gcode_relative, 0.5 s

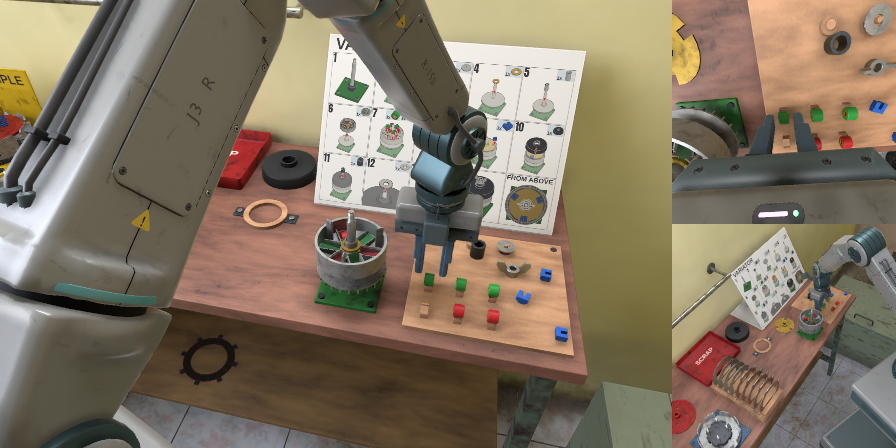R 591 -16 43, 0 0 -100, 35 -94 0, 24. Camera 72 -212 578, 63 44 -64, 56 -83 -2

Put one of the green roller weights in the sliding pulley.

G91 G1 X0.0 Y0.9 Z-10.4 A0.2 B-0.4 C0.0 S7.1
